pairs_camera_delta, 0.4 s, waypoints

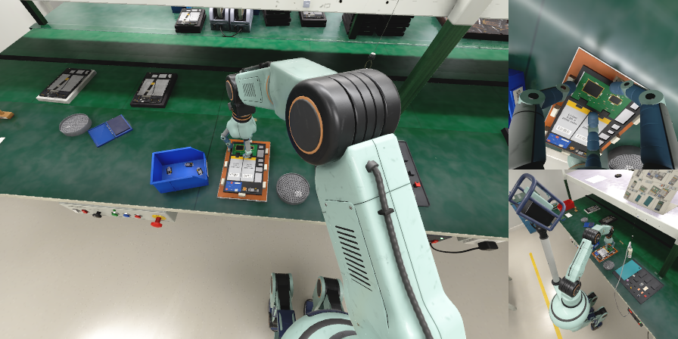R -48 -83 758, -7 52 85, 99 12 2, 59, tips 0 -38 147, 31 18 146, -33 19 146. Base. Head 5 58. Camera 636, 0 -53 -85

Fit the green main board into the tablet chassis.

position x=+0 y=-1 z=-2 grip=+6 thumb thumb_x=+0 thumb_y=+0 thumb_z=+0 index index_x=+5 index_y=+3 index_z=+1 middle middle_x=-2 middle_y=+1 middle_z=+1 | base forward=+0 left=+0 turn_left=+0.0
